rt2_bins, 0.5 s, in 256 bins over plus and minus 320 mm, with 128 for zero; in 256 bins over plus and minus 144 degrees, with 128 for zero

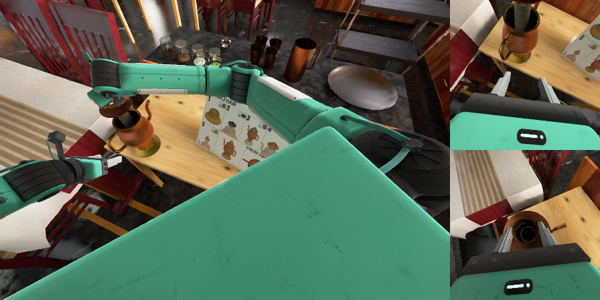R 718 106 329, 61 27 -74, 41 -91 1, 55. L 531 193 257, 53 -36 -77, -56 -83 0, 63. Base. Camera 115 -30 770, 43 -24 -87, -49 -87 0

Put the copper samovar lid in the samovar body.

0 129 128 127 128 128 128 150 128 128 128 128 128 128 110 128 128 128
